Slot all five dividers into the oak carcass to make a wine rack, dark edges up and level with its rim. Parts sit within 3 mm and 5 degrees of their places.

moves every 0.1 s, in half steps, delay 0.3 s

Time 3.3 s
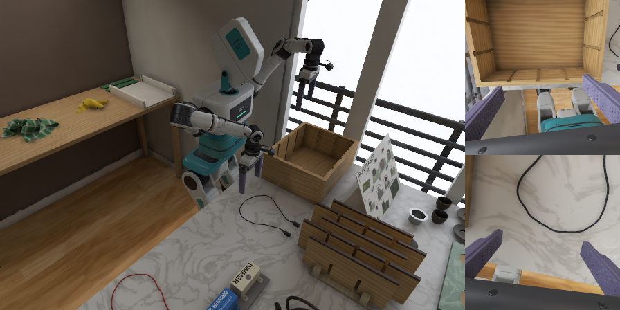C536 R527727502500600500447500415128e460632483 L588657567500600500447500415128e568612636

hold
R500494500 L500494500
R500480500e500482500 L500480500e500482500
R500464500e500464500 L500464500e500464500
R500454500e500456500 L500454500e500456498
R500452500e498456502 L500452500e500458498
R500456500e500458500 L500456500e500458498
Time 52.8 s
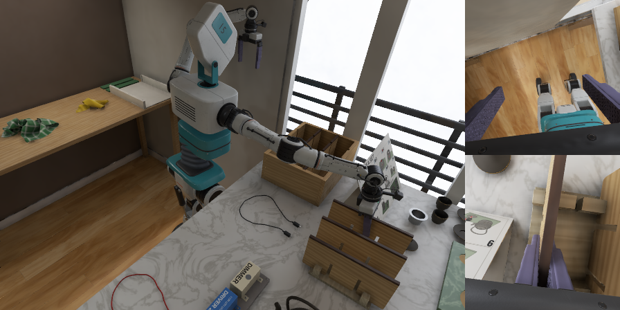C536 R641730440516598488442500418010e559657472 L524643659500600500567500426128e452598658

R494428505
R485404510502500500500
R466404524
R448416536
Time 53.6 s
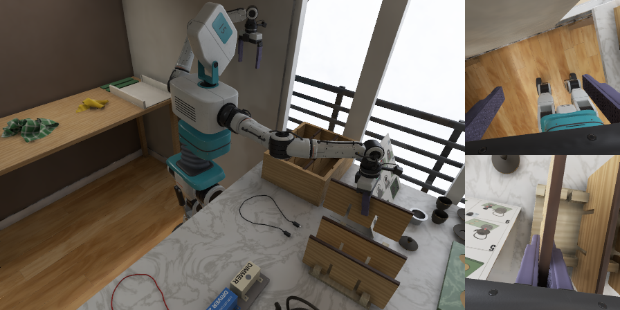C536 R634707445517598488442500418010e549648467 L524643659500600500567500426128e452598658

R428446558
R427460564
R424478573
R422490579502502502500
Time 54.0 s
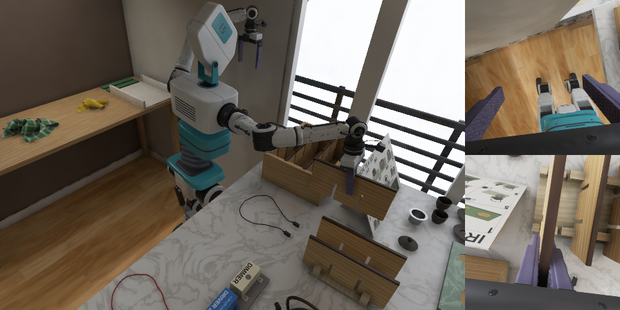C536 R617690457517598488442500418010e533639462 L524643659500600500567500426128e452598658

R423498583
R425500585
R433500586
R445502589504502504500
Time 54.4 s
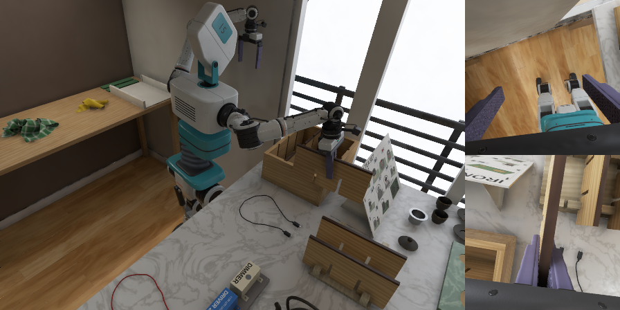C536 R602686471517598487442500419010e520635460 L524643659500600500567500426128e452598658

R466502594
R487504600
R506504606504500504500
R520504608504502504500
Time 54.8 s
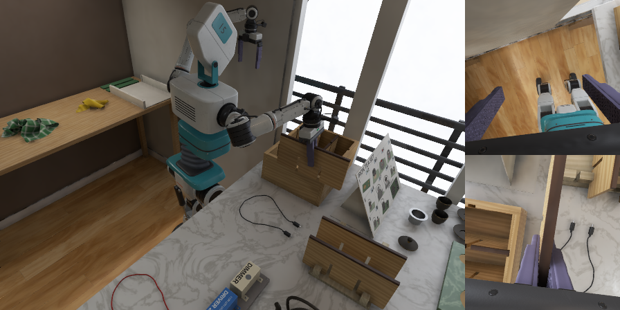C536 R587686492516598488440500420010e513633461 L524643659500600500567500426128e452598658

R528504610504502504500
R532504607504500504500
R527506596506500503500
R521506580
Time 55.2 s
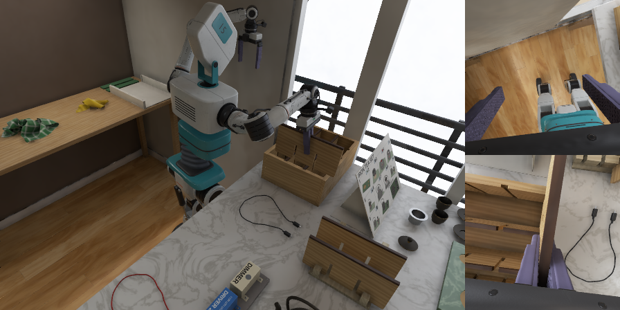C536 R589686514514598488439499420010e527629465 L524643659500600500567500426128e452598658

R514502557504500502500
R510500535504500502500
R506500517
hold
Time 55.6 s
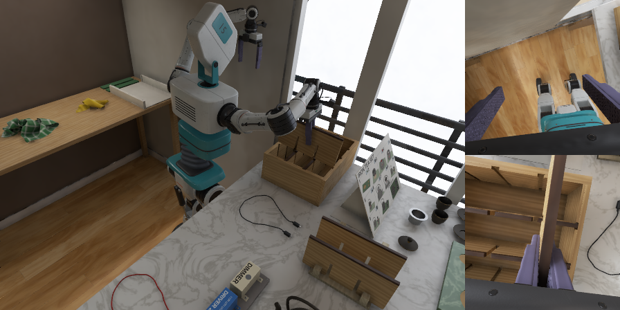C536 R594688533512599490439499421010e547628474 L524643659500600500567500426128e452598658

hold
hold
R498510502
R498522502
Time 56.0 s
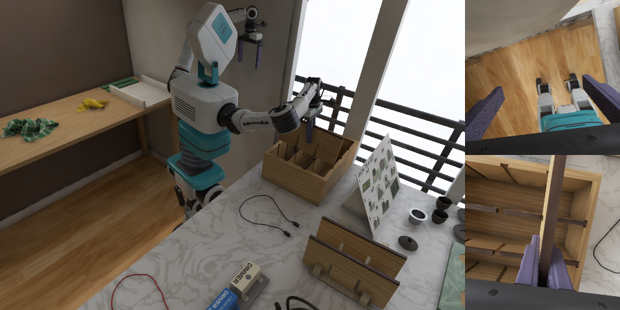C536 R595688536512599491439500421010e551627476 L524643659500600500567500426128e452598658

R500524502
R500518500
R500514500
R502512500
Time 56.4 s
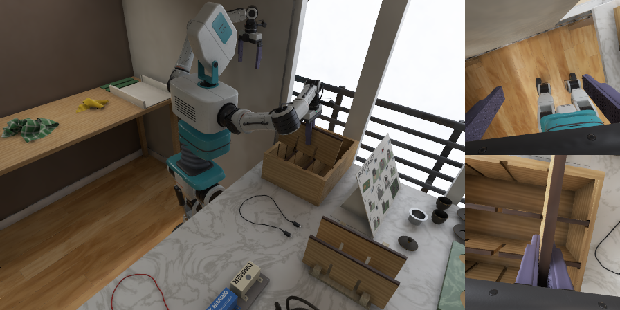C536 R595691536512599491439500421010e551628476 L524643659500600500567500426128e452598658

R502510498
R502512500500500498500
R498516502498500496500
R496520502495500494500
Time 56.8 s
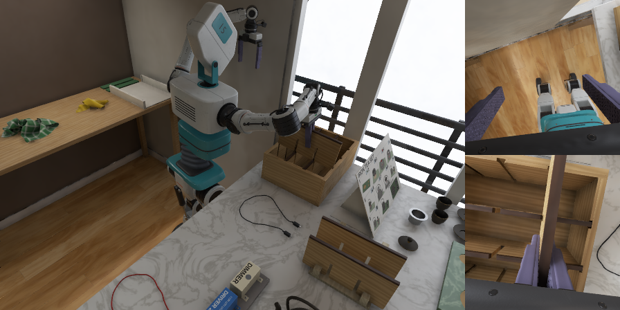C536 R595695536512599491439500421010e552629476 L524643659500600500567500426128e452598658

R496520502495500494500
R496518502498500496500
R498510502
R498502502500500500500
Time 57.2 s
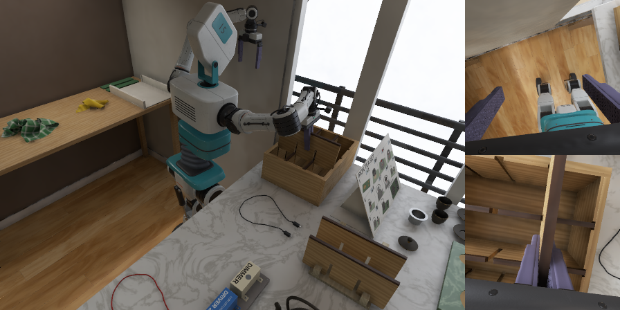C536 R595699536515598489439500421010e552630476 L524643659500600500567500426128e452598658

hold
hold
R500510500
R500530500
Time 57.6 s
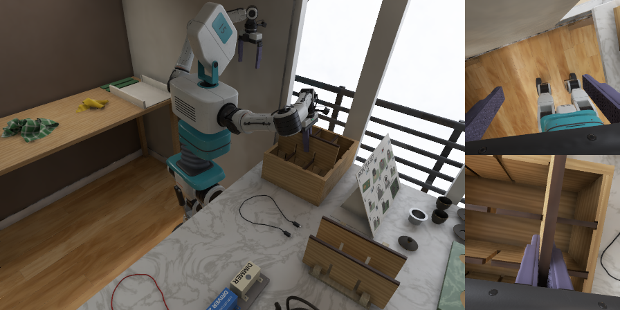C536 R595701536516598488439500421010e553630476 L524643659500600500567500426128e452598658

R500554502
R500574502
R500582502
R500580502
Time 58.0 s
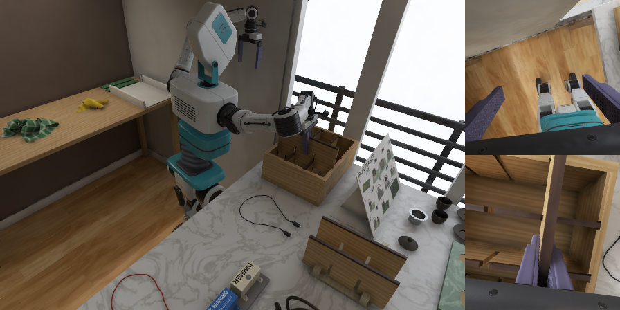C536 R595706536516598488439500421010e553631476 L524643659500600500567500426128e452598658

R498570502
R500554502
R500536502
R500520502
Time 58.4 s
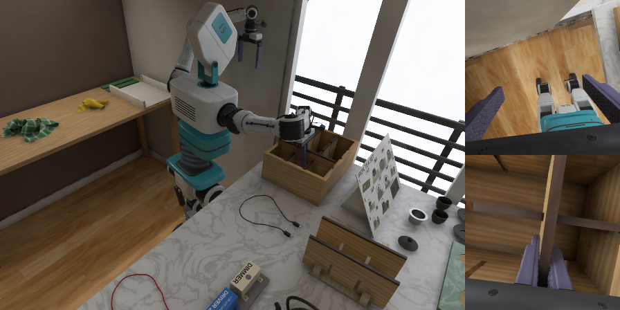C536 R594724536516598488439500421010e558636477 L524643659500600500567500426128e452598658

R500512502502500500524
R500506502
hold
R500502502
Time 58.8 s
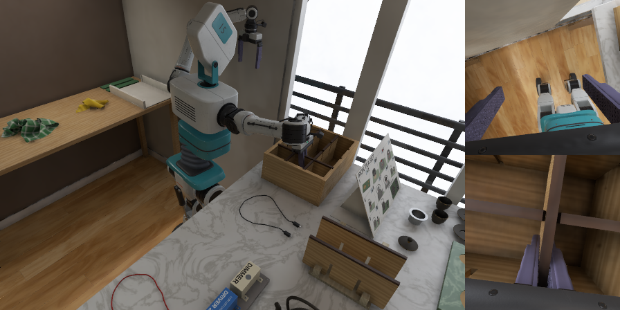C536 R595731536516598488439500421010e561641477 L524643659500600500567500426128e452598658

hold
hold
hold
hold
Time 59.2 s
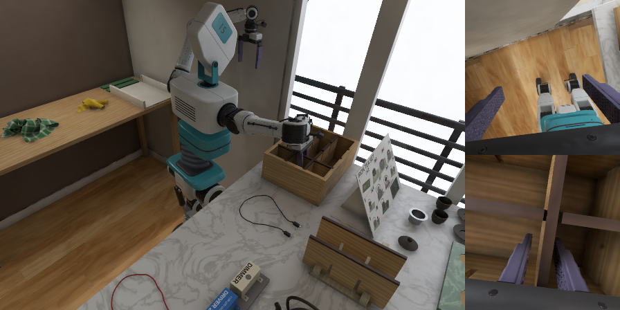C536 R595732537516598489439501421034e561641477 L524643659500600500567500426128e452598658

hold
R500482500
R500462500
R498434500
R498410500
R500400498
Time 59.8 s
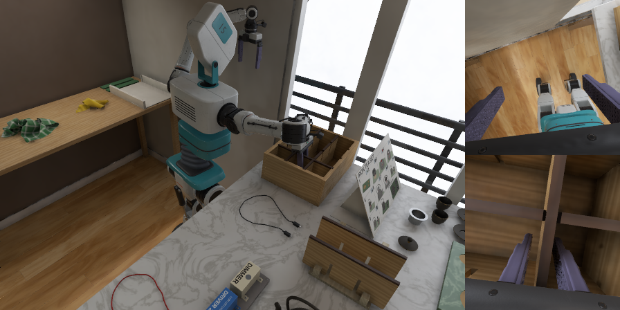C536 R595730537516598489439501421034e560640477 L524643659500600500567500426128e452598658

R503406492
R509428469498500500500
R514452444
R519476421498500498500
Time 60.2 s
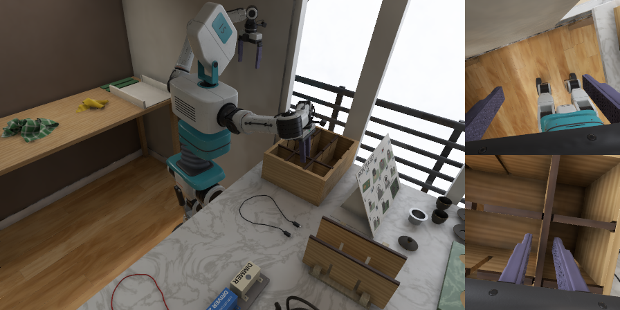C536 R594715537516598489439501421034e555633476 L524643659500600500567500426128e452598658

R524494405
R525502397498500496500
R527502396496500496500
R527500396
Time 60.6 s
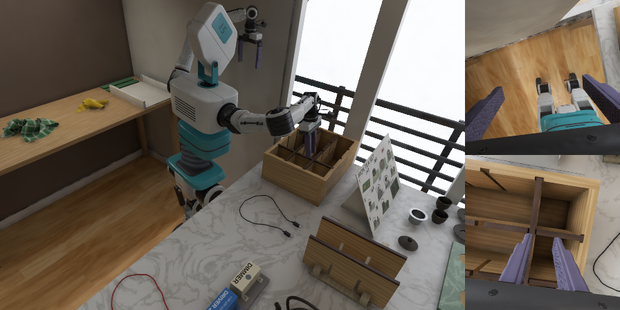C536 R597701525517598488439501421034e544629471 L524643659500600500567500426128e452598658

R525500397496498498500
R525500397496498496500
R525500397496500496500
R527500398496500496500
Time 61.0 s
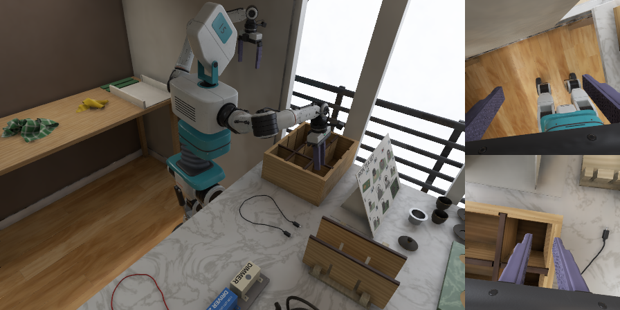C536 R603701503519597487440501420034e531628466 L524643659500600500567500426128e452598658

R527500398
R527500396496500496500
R525500397496498496500
R525500399
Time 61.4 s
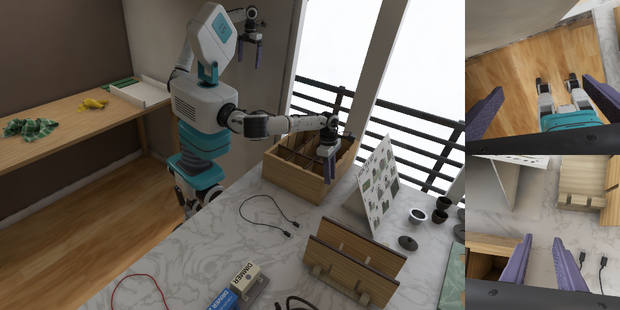C536 R609701480521597485440501420034e524629464 L524643659500600500567500426128e452598658

R527502398496500496500
R527502398
R527500398496500496500
R527500398496498496500
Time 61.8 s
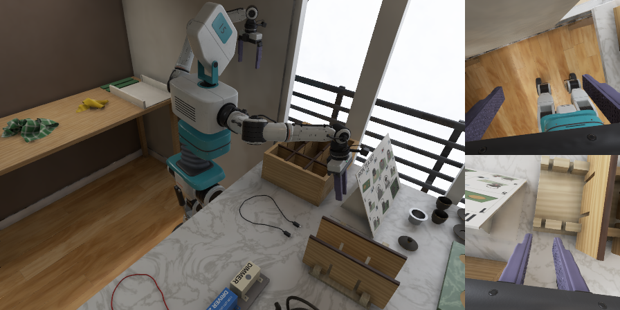C536 R614701460522596484441500419034e524632462 L524643659500600500567500426128e452598658

R527500402
R525500413498500496500
R522500425
R516500448496500498500
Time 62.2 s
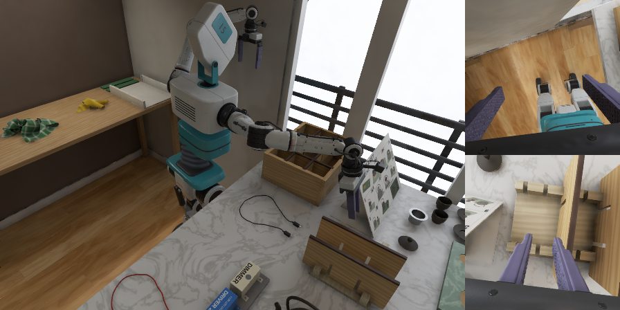C536 R620701434525595482442500419034e530638462 L524643659500600500567500426128e452598658

R511500471
R507500487498500498500
hold
hold
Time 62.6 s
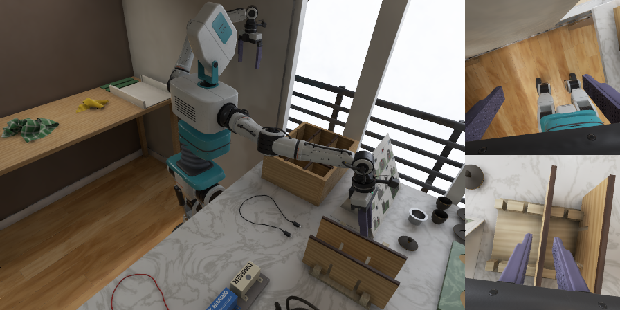C536 R624702418526595482442500418034e539643463 L524643659500600500567500426128e452598658

hold
hold
hold
R500514500
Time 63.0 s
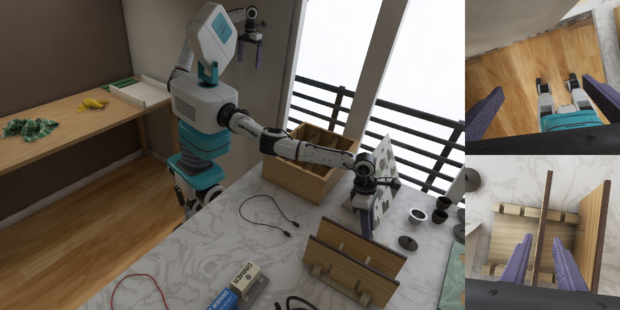C536 R625702416527595481442500418034e540644463 L524643659500600500567500426128e452598658

R500534500
R502560502
R502582502
R502592502
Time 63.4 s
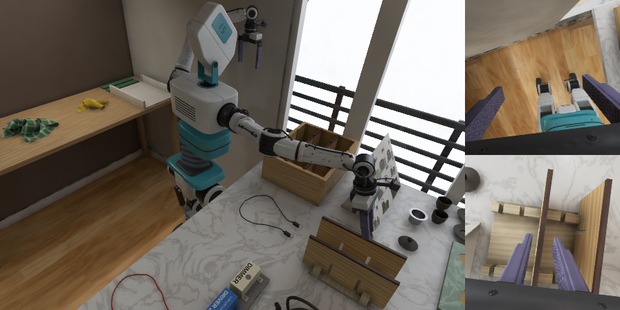C536 R625704416527594481442500418034e540644463 L524643659500600500567500426128e452598658

R500588502
R500566500
R500540500500500500466
R500520500
